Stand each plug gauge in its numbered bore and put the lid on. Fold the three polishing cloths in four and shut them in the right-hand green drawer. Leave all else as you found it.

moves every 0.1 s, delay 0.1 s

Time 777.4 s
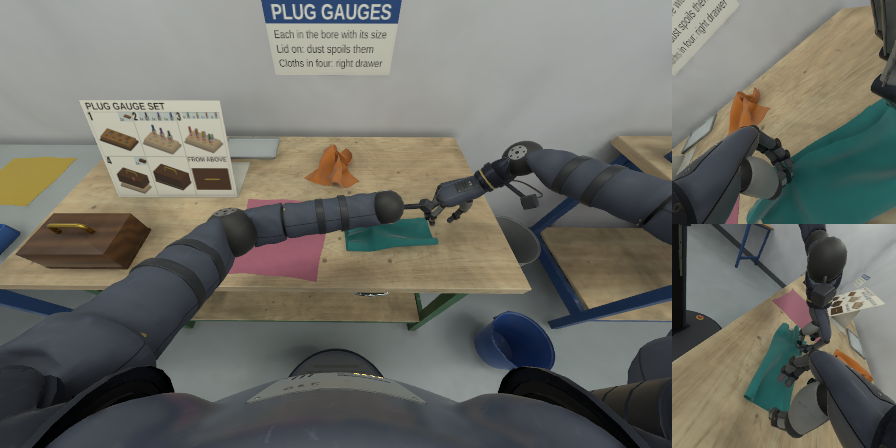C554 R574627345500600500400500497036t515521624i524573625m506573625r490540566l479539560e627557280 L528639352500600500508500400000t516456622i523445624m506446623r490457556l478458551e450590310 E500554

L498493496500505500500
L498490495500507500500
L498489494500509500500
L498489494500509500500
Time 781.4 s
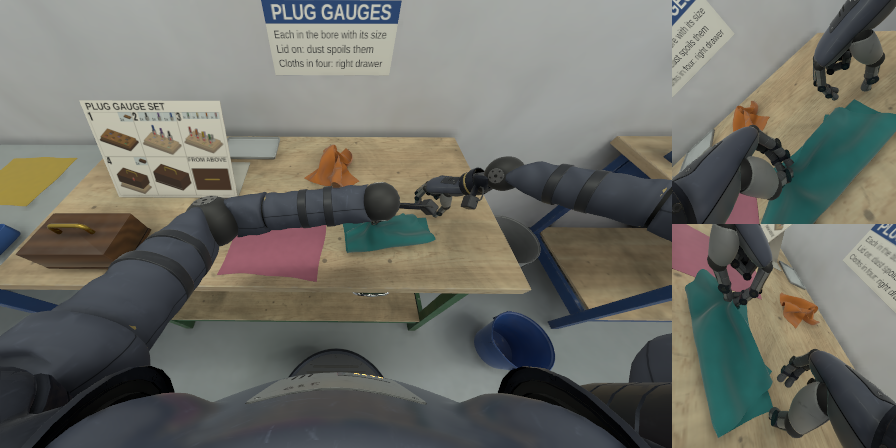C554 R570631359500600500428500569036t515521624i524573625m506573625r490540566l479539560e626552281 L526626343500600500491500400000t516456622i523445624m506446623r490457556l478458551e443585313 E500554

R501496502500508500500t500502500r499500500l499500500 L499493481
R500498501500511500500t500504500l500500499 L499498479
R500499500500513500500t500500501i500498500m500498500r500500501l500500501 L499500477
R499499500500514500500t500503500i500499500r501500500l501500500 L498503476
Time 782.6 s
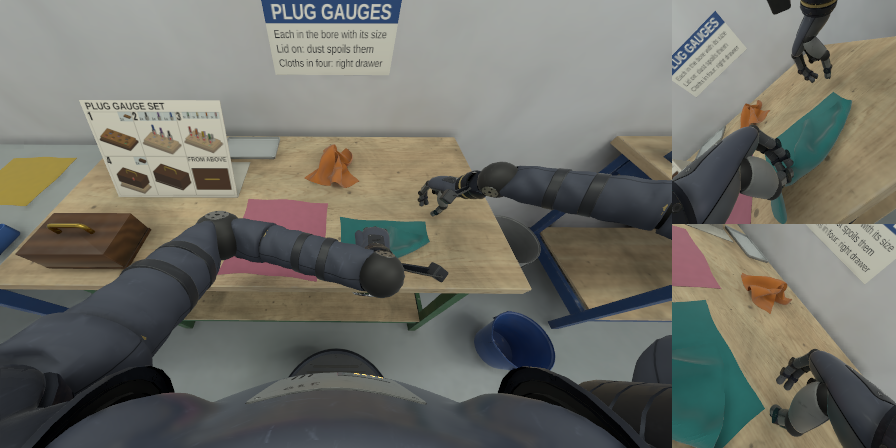C554 R570630359500600500461500592028t515525624i524569625m506568625r490540566l479539559e627550280 L525630318502599516490516402000t516456622i523445624m506446623r490457556l478458551e444592309 E500554

R499502499500505500500m500500501 L500514487509500500500e507506496
R499501499500504500500 L500511490507500499500
R500501499500503500500t500499500 L499507494504500499500
L499504497
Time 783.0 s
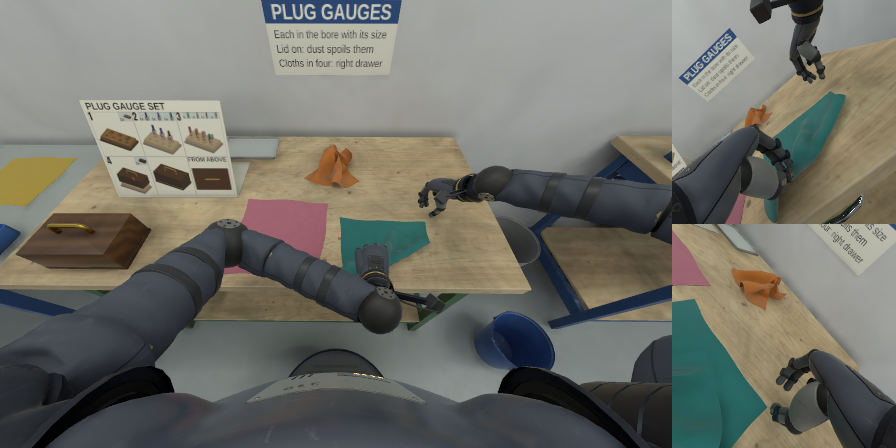C554 R570631359500600500469500595025t515527624i524567625m506567626r490540566l479539559e627551280 L525636313503596528491528405000t516456622i523445624m506446623r490457556l478458551e447595307 E500554

L500501499
hold
hold
hold
Lt501485493i499508497m500507497r500501502l500501501
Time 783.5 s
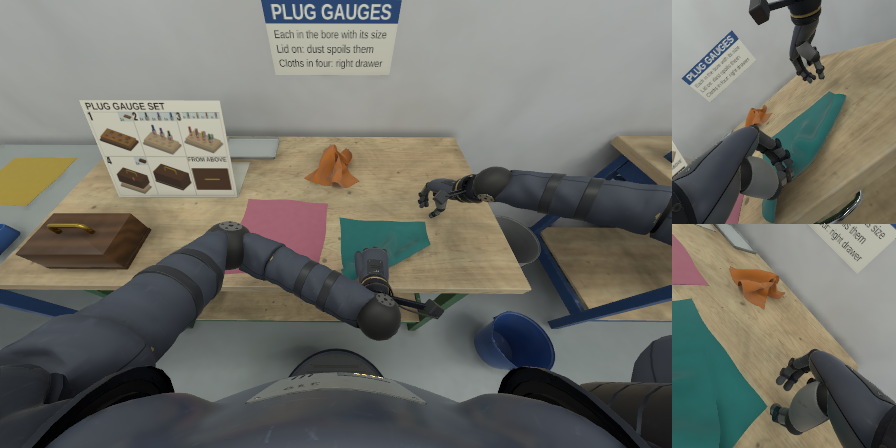C554 R570631359500600500470500595025t515527624i524567625m506567626r490540566l479539559e627551280 L525637312503596529491529405000t516456622i523445624m506446623r490457556l478458551e447596306 E500554

Lt500500499i500500499m500499500r500503506l501502505
Lt499511502i500493501m500492502r500503509l500501506
Lt498513502i500492501m500491502l501502507
Lt499513503i500492502m500492502
Lt499505501i500497500m500497500r500500502l501501503
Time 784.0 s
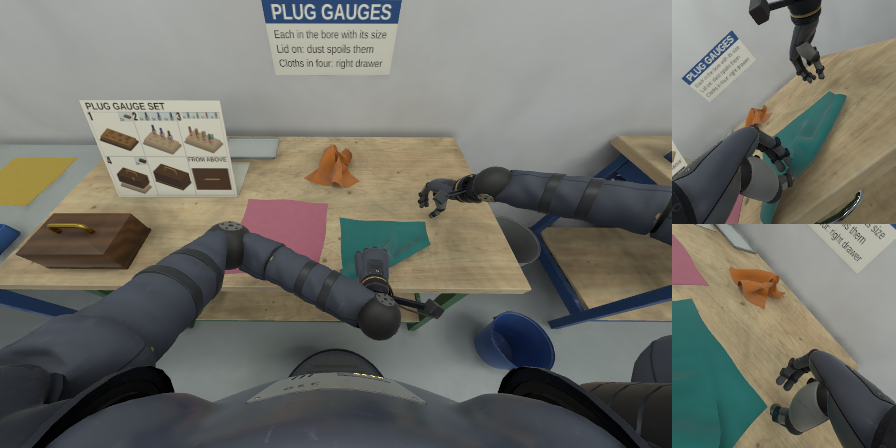C554 R570631359500600500470500595025t515527624i524567625m506567626r490540566l479539559e627551280 L525637312503596529491529405009t516464623i523440625m506440625r490460564l478460557e447596306 E500554

Lt500501500
Lt500502500i500498500m500497500r500500501
Lt500504500i500496500m500496500
hold
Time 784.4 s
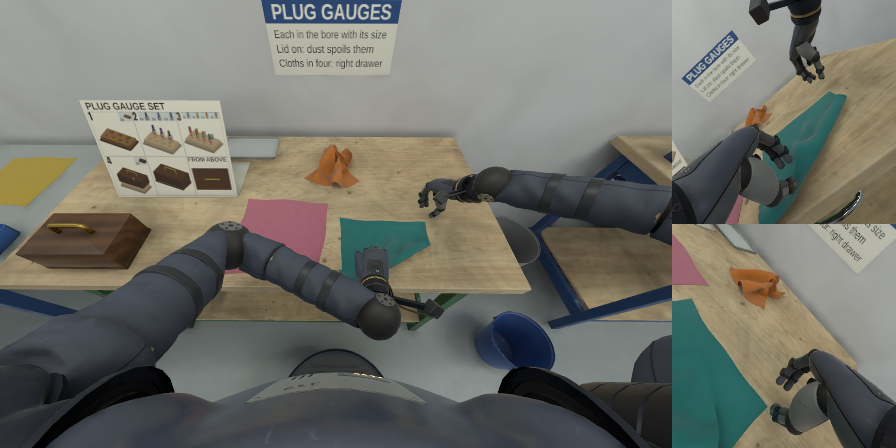C554 R570631359500600500470500595025t515527624i524567625m506567626r490540566l479539559e627551280 L525637312503596529491529405018t515470624i523437625m506437625r490460566l479461559e447596306 E500554

Lt500502500
hold
hold
L499497501
R499501500 L499493502
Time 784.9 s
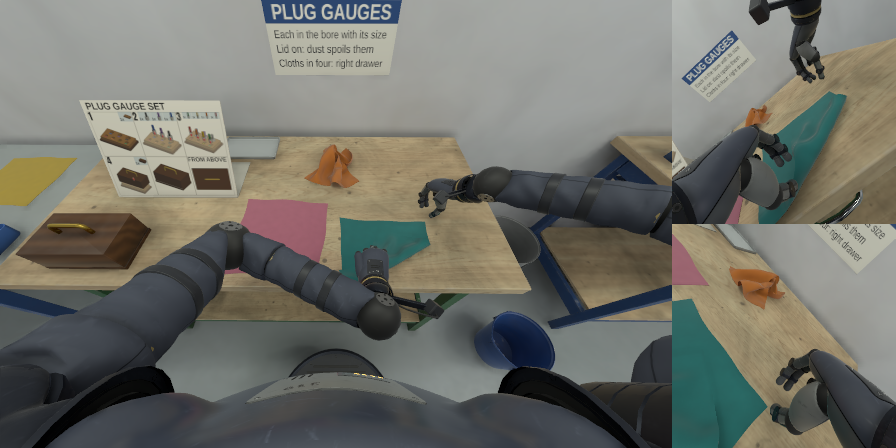C554 R570631359500600500470500595025t515527624i524567625m506567626r490540566l479539559e627551280 L525637312503596529491529405025t515473624i523433625m506433625r490460566l479461560e447596306 E500554

R499501499 L498486504
L498480507
R499501498500501500500 L496479512499500500500
R498502496500502500500 L493483518498501501500e489485509
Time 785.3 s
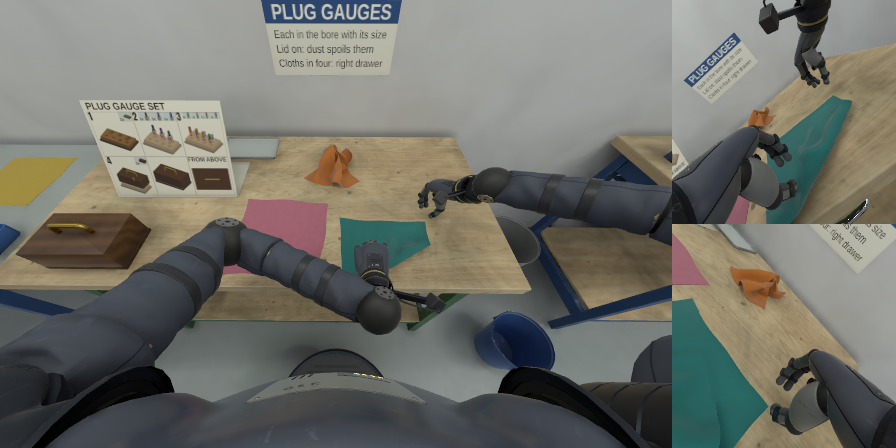C554 R570632358500600500470500595025t515527624i524567625m506567626r490540566l479539559e627552280 L525631314503596529491529405025t515473624i523433625m506433625r490460566l479461560e446594308 E500554

R498503495500503500500 L490490527494502501500e479483509
R498503496500505500500 L487497536491503501500e472485507
R497503496500506500500 L484502542489503501500e469486504
R497504495500507500500 L483504544488504502500e471486503
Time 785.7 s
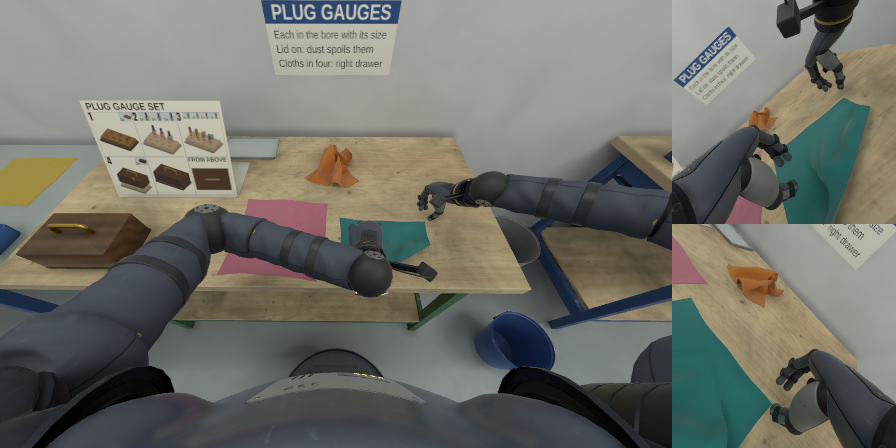C554 R569633357500600500475500597025t515527624i524567625m506567626r490540566l479539559e627553280 L521627325502598521488521403025t515473624i523433625m506433625r490460566l479461560e438588311 E500554

R498504495500507500500 L484505544488504502500e476487502
R498506494500507500500 L485509543489504501500e481490501
R497509494 L486516538492503500500e487496499
R497513495500502500500 L488522532e492503497
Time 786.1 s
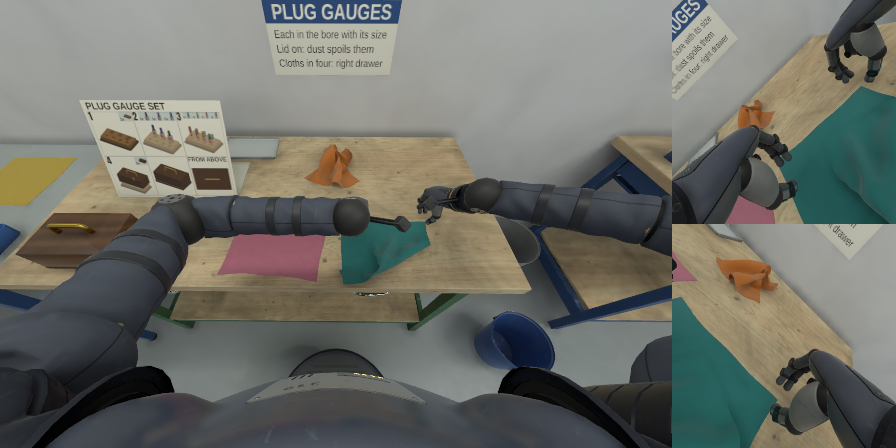C554 R568635355500600500485500599026t515527624i524567625m506567626r490540566l479539559e627555280 L514630343500600504482504402025t515473624i523433625m506433625r490460566l479461560e428582312 E500554

R497514496 L491525523499500500500e497506497
R498512497 L494523516
R499510498 L497518509
R500508499 L498513505
